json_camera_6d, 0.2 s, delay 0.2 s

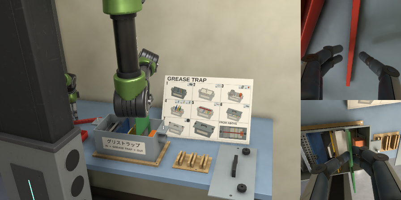R -28 40 1405, 22 88 41, 92 -5 -38, 0, tips 0 -8 144, 12 7 145, -12 6 146. L -408 86 1733, 8 94 35, -17 -33 93, 32, tips 0 25 146, 12 -24 146, -12 -24 147. Base. Camera 831, -6 -91 -42
{"right": {"position": [-0.028, 0.040, 1.405], "rotation": [0.316, -0.465, 0.827, 0.923, -0.051, -0.381], "gripper": 0.000, "thumb": [0.000, -0.008, 0.144], "index": [0.012, 0.007, 0.145], "middle": [-0.012, 0.006, 0.146]}, "left": {"position": [-0.408, 0.086, 1.733], "rotation": [-0.982, 0.129, -0.135, -0.171, -0.329, 0.929], "gripper": 0.032, "thumb": [0.000, 0.025, 0.146], "index": [0.012, -0.024, 0.146], "middle": [-0.012, -0.024, 0.147]}, "base": [0.000, 0.000, 0.000]}

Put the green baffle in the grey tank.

{"right": {"position": [-0.024, 0.093, 1.429], "rotation": [0.316, -0.465, 0.827, 0.923, -0.050, -0.381], "gripper": 0.000, "thumb": [0.000, 0.021, 0.125], "index": [0.012, -0.018, 0.132], "middle": [-0.012, -0.021, 0.129]}, "left": {"position": [-0.408, 0.086, 1.733], "rotation": [-0.982, 0.129, -0.135, -0.171, -0.329, 0.929], "gripper": 0.032, "thumb": [0.000, 0.025, 0.146], "index": [0.012, -0.024, 0.146], "middle": [-0.012, -0.024, 0.146]}, "base": [0.000, 0.000, 0.000]}
